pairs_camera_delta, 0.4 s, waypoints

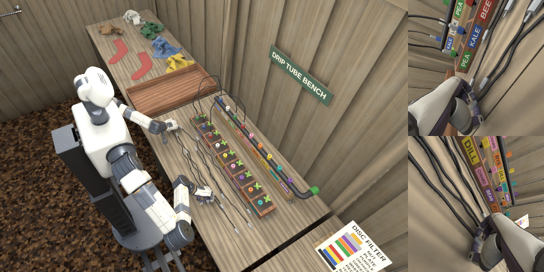R 20 368 1457, 24 86 45, 91 -36 20, 6, tips 17 31 106, 18 61 108, 6 43 74, -10 41 66, -21 39 60. L -216 -43 1771, -14 18 97, -90 37 -20, 5, tips 17 -32 106, 18 -61 108, 7 -43 74, -10 -40 66, -21 -39 60. Base. Camera 2204, -1 -60 -80

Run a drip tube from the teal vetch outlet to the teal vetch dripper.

R: position x=+1 y=+1 z=+1 rotation rx=-0.1 ry=+0.0 rz=+0.0 grip=-4 thumb thumb_x=+2 thumb_y=+5 thumb_z=-2 index index_x=+1 index_y=-8 index_z=-3 middle middle_x=+0 middle_y=+0 middle_z=-1 ring ring_x=+0 ring_y=+0 ring_z=+0 little little_x=+1 little_y=+0 little_z=-1 | L: position x=+0 y=+1 z=+1 rotation rx=+0.0 ry=+0.0 rz=+0.0 grip=-5 thumb thumb_x=+2 thumb_y=-9 thumb_z=-5 index index_x=+2 index_y=+12 index_z=-6 middle middle_x=-1 middle_y=+0 middle_z=+0 ring ring_x=+0 ring_y=-1 ring_z=+0 little little_x=+0 little_y=+0 little_z=-1 | base forward=+0 left=+0 turn_left=+0.0
